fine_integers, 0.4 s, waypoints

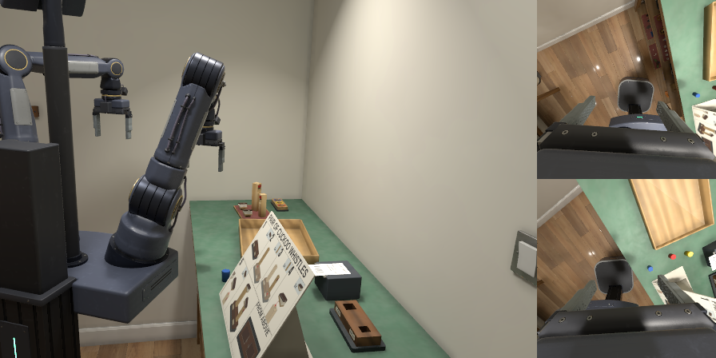R 405 -188 349, 0 0 -100, 0 -100 0, 110. L 419 158 426, 0 0 -100, 0 -100 0, 110. Base. Camera -923 -745 671, 94 24 -24, 25 -97 4
40481,-18771,34906,31412,6,-57,11000,41884,15756,42612,31411,5,-48,11000,0,0,0

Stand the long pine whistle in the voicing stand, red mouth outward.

40358,-18854,34957,31419,1,-18,11000,41746,15670,42683,31416,0,-12,11000,11197,4987,94
